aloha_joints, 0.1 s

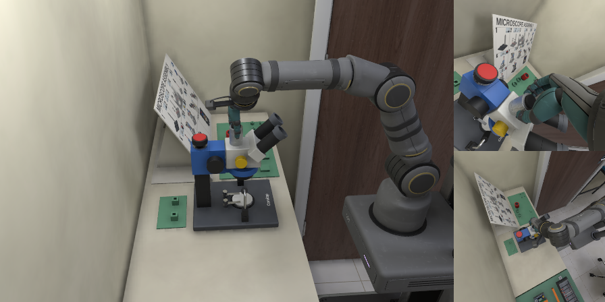R joints -2 18 2 70 -37 93 91, 497 -80 1080, 0 0 -100, 2 -100 0, 32, tips 12 17 104, 20 61 105, 5 62 105. Torso joints 463. Base. Camera 560 763 1597, -4 -82 -57, -100 6 -2
[-0.039, 0.316, 0.026, 1.218, -0.654, 1.624, 1.580, 0.40, 0.012, 0.017, 0.104, 0.020, 0.061, 0.105, 0.005, 0.062, 0.105, 0.463, 0.000, 0.000, 0.000]

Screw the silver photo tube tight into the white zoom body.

[0.036, 0.114, 0.055, 1.475, -0.598, 1.270, 1.183, 0.53, 0.013, 0.011, 0.104, 0.020, 0.067, 0.105, 0.005, 0.067, 0.105, 0.463, 0.000, 0.000, 0.000]
